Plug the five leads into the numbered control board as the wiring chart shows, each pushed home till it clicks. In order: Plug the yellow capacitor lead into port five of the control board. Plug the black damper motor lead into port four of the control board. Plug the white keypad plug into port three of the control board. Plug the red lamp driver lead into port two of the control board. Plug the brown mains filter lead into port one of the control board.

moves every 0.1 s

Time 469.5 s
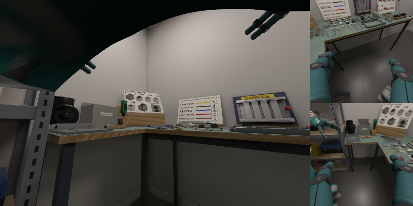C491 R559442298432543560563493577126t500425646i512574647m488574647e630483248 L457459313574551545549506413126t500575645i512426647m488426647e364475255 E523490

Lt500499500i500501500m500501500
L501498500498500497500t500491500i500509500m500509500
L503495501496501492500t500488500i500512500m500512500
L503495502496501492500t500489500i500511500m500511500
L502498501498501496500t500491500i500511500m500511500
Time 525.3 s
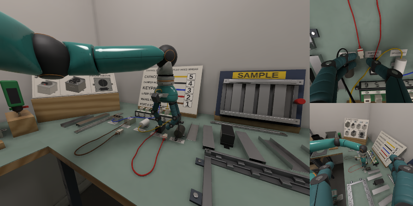C515 R560441286436543564568493573126t500425646i512574647m488574647e621477213 L512545342501600504416499555021t500519645i512481647m488481646e441492314 E526514

hold
L499512497t500504500i500496500m500496500
L497524494500499500500
L498525495
L499519498
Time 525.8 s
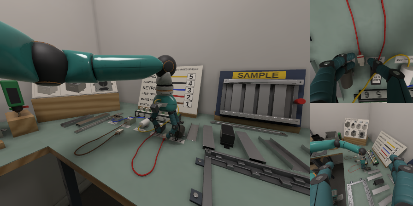C515 R560441286436543564568493573126t500425646i512574647m488574647e621477213 L512553341501600504416499554028t500523645i512478647m488478646e440496314 E526514

L500513499
L500509500
L501505500
L500504500
hold
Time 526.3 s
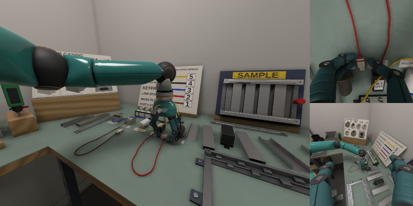C515 R560441286436543564568493573126t500425646i512574647m488574647e621477213 L512557340502600504416499554029t500523645i512477647m488477646e440498313 E526514

hold
Lt500496500i500504500m500504500
Lt500495500i500505500
Lm500505500
Lt500495500i500505500m500505500
L500500500t500495500i500505500m500505500
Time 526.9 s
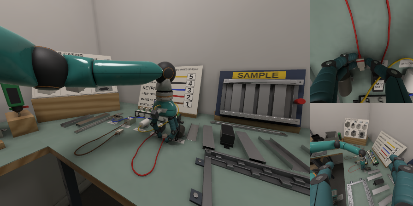C515 R560441286436543564568493573126t500425646i512574647m488574647e621477213 L511557340501600504416499554017t500517645i512483647m488483646e440498313 E526514

Lt500495500i500505500m500505500
Lt500495500i500505500m500505500
Lt500501500i500505500m500499500
Lt500496499i500503499m500504499
Lt500489496i500508497m500509497
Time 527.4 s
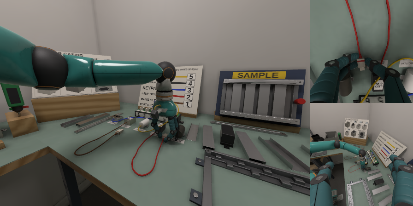C515 R560441286436543564568493573126t500425646i512574647m488574647e621477213 L511557340501600504416499554012t500515646i512487647m488485647e440498313 E526514

Lt500482493i500511495m500513495
Lt500482492i500512495m500514495
hold
hold
hold
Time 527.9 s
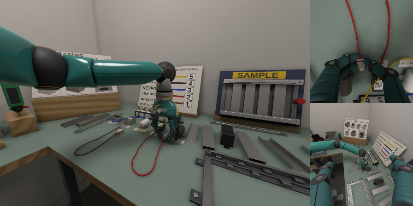C515 R560441286436543564568493573126t500425646i512574647m488574647e621477213 L511557340501600504416499554009t500513645i512487646m488485647e440498313 E526514

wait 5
L500500500
L500498500
L500495500
L500489500
L500484500
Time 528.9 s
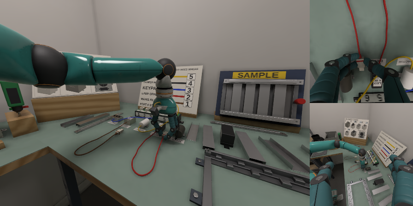C515 R560441286436543564568493573126t500425646i512574647m488574647e621477213 L511554340501600504416499554009t500513645i512487646m488485647e439497313 E526514

L501480501
L500480500
L500487500
hold
hold
hold
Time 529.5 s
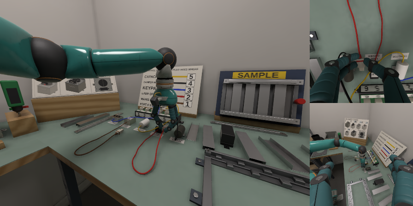C515 R560441286436543564568493573126t500425646i512574647m488574647e621477213 L511547340501600504416499554009t500513645i512487646m488485647e439494314 E526514

L500495500502496499500
L499490501504489497500
L498487503508480494500
L497486504511471491500e481496500
L495484508513465487500
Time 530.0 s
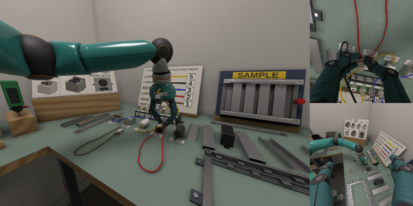C515 R560441286436543564568493573126t500425646i512574647m488574647e621477213 L511541342509598520402504521009t500513645i512487646m488485647e434492314 E526514

L494483512513462483500
L491483518512462480500
L489483524511463478500
L487485530510464475500
L486487533509465473500
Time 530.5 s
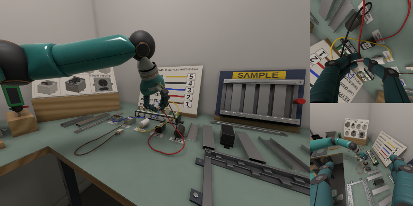C515 R560441286436543564568493573126t500425646i512574647m488574647e621477213 L505532356522584550420545460009t500513645i512487646m488485647e421495312 E526514

L485490536508467470500
L485493538508469468500
L485496539507472467500
L485498540506474465500
L486502539505476462500
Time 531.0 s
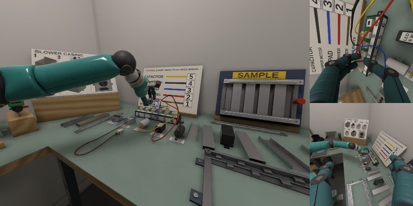C515 R560441286436543564568493573126t500425646i512574647m488574647e621477213 L498528378533558574491580441009t500513645i512487646m488485647e411508305 E526514

L487505538505478461500
L489507535504480460500
L491508531504483458500
L493511526503486457500e521546471
L494513521503488457500e530544470
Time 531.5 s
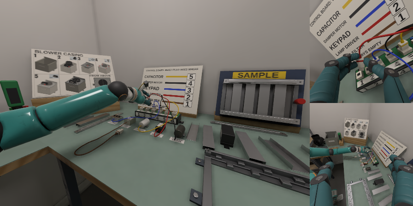C515 R560441286436543564568493573126t500425646i512574647m488574647e621477213 L493532395540525588566558453009t500513645i512487646m488485647e416531292 E526514

L497512515503491459500
L499514510502495464500
L501511507501497473500
L501509504501498483500
L501505502501499492500
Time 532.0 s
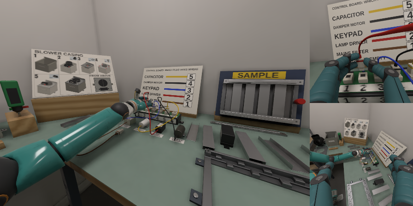C515 R560441286436543564568493573126t500425646i512574647m488574647e621477213 L492537399541503591590518460009t500513645i512487646m488485647e432545281 E526514

hold
hold
hold
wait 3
L501505500
L501509500
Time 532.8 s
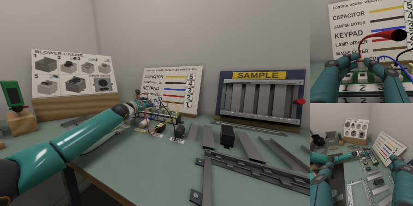C515 R560441286436543564568493573126t500425646i512574647m488574647e621477213 L493538399540502591590518460009t500513645i512487646m488485647e434545280 E526514

L500510500500500499500
L499508500
L500506500
L500505500
L500506500
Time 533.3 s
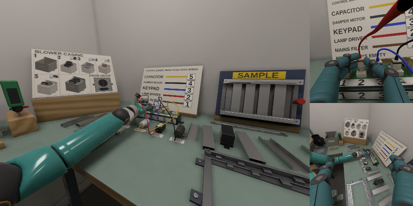C515 R560441286436543564568493573126t500425646i512574647m488574647e621477213 L493542399540502591590517460009t500513645i512487646m488485647e435546279 E526514

L500507500
hold
hold
hold
hold
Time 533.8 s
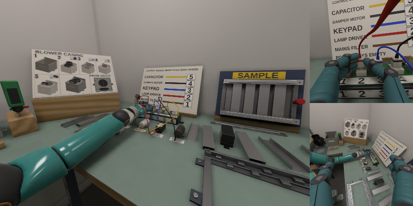C515 R560442286436543564568493573126t500425646i512574647m488574647e621477213 L493543399540501591590517460009t500512645i512487646m488484647e436546279 E526514

hold
L500503500
L500506500
L500508500
L500511500
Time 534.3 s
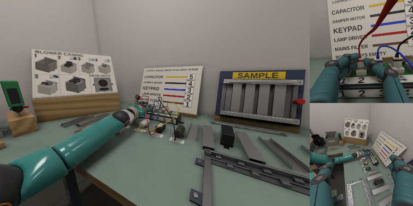C515 R560441286436543564568493573126t500425646i512574647m488574647e621477213 L493544400540501591590517460009t500512645i512487646m488484647e436546279 E526514

L500512500
hold
L500511501498499501500
L501508501
hold
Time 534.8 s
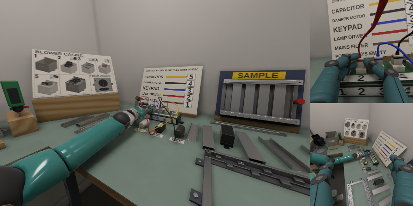C515 R560442286436543564568493573126t500425646i512574647m488574647e621477213 L493545400540500592590518461009t500512645i512487646m488484647e437547278 E526514

Lt500485493
L500504500t500490496i500508497m500511496
L500502500t500500499i500500499m500503498
L500501501t500507500i500495500m500498499
L500500501t500507500i500495500m500498499
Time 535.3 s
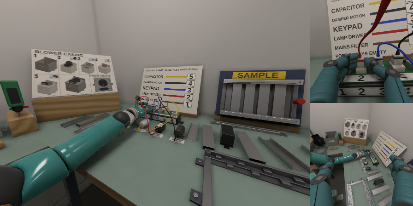C515 R560441286436543564568493573126t500425646i512574647m488574647e621477213 L493545400540502592590518461014t500516645i512485646m488483647e437547278 E526514

L500499499t500507501i500494501m500498500
L499498497t500503501m500498500
L497498493i500498501m500499500
L495497489i500501500
L493494485i500501500
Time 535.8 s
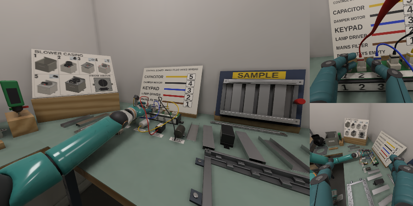C515 R560441286436543564568493573126t500425646i512574647m488574647e621477213 L491543396540502592590517461022t500520646i512481647m488481647e434548276 E526514

L492491484
L494491487500501504500
L496492492500501510500
L496491494500502520500e470487513
L496490492499503529500e460477521
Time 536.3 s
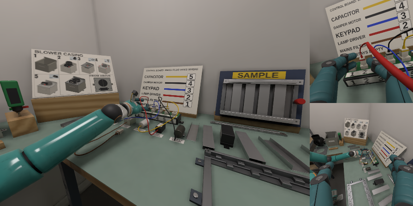C515 R560441286436543564568493573126t500425646i512574647m488574647e621477213 L488538390540511591583537459022t500520646i512481647m488481647e424547275 E526514

L494488489498505536500e454466528
L493489486498508539500e453456532
L491490483498511541500
L489489481497514541500
L487489479497516539500
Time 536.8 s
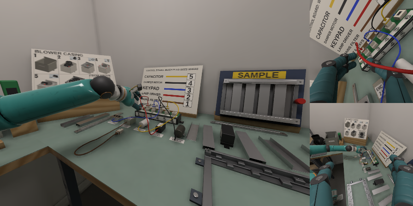C515 R560441286436543564568493573126t500425646i512574647m488574647e621477213 L482532381536542583529580447022t500520646i512481647m488481647e400523291 E526514

L485492477496518538500
L485494476495521537500
L485495477495523536500
L485498477495525535500
L485500477494527533500
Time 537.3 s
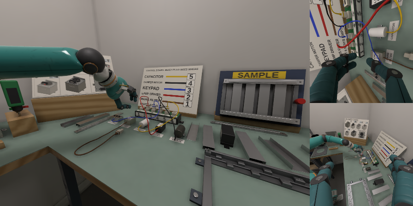C515 R560441286436543564568493573126t500425646i512574647m488574647e621477213 L473531368528570566451569447022t500520646i512481647m488481647e389495297 E526514

R500500500 L485502478493529530500
L486504480492530529500
L487507482492532527500
L489509483491533525500
L490510486490534523500
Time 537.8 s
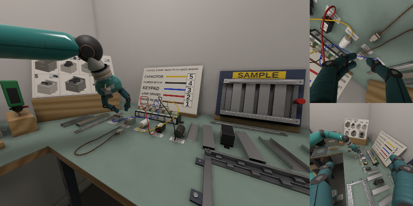C515 R560441286436543564568493573126t500425646i512574647m488574647e621477213 L465535357518590540404526485022t500520646i512481647m488481647e388482298 E526514

L492512488489536521500
L494513491488537519500
L495513494488537517500
L497512497488534513500
L498511498489530510500
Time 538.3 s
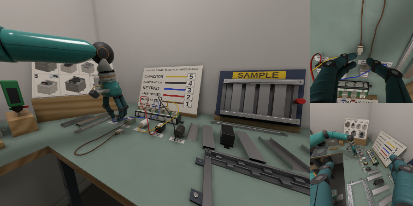C515 R560441286436543564568493573126t500425646i512574647m488574647e621477213 L462541353506599514409500542022t500520646i512481647m488481647e396483303 E526514

L499510499492522506500
L500509500495513503500
L500506500498506502500
hold
L500500500500500500500
hold
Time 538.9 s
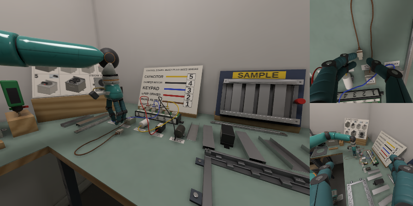C515 R560441286436543564568493573126t500425646i512574647m488574647e621477213 L462545352502600504421499562022t500520646i512481647m488481647e400485306 E526514

L500502500t500503500i500496500m500497500
L501512498500502500500
L501523497500503500500t500503500m500497500
L501524498500502500500
L500519499500501500500
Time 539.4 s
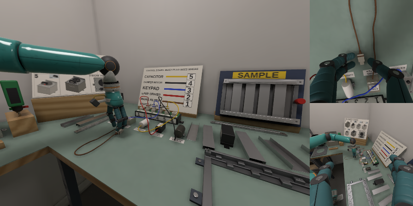C515 R560441286436543564568493573126t500425646i512574647m488574647e621477213 L462552351502600504423499564028t500523646i512478647m488478647e400489305 E526514

L500513500
L500509500
L500506500
hold
L500501500
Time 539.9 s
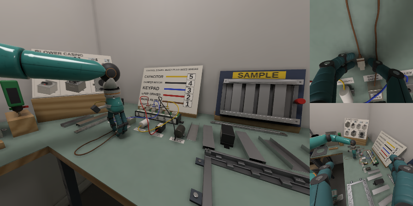C515 R560441286436543564568493573126t500425646i512574647m488574647e621477213 L462557351502600504423499564028t500523646i512477647m488478647e401491305 E526514

hold
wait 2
Lt500494500i500506500m500505500
hold
Lt500494500i500506500m500505500
Lt500494500i500506500m500505500
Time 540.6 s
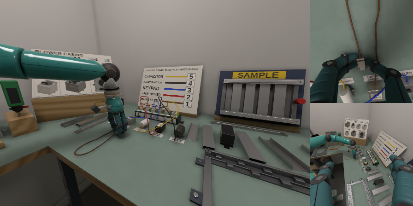C515 R560441286436543564568493573126t500425646i512574647m488574647e621477213 L462557351502600504423499564017t500517646i512483647m488483647e401491305 E526514

Lt500494500i500506500m500505500
Lt500494500i500506500m500505500
Lt500498499i500502499m500501499
Lt500493496i500506497m500505497
Lt500487494i500510496m500510496
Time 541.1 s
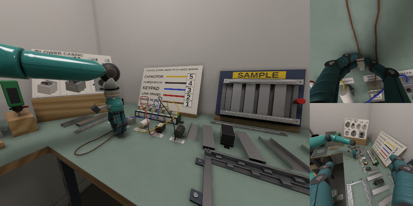C515 R560441286436543564568493573126t500425646i512574647m488574647e621477213 L462557351502600504423499564012t500515646i512486647m488484647e401491305 E526514

Lt500482492i500513495m500513495
Li500513495
Lt500484493
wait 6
L500499500
L500497500
L500492500
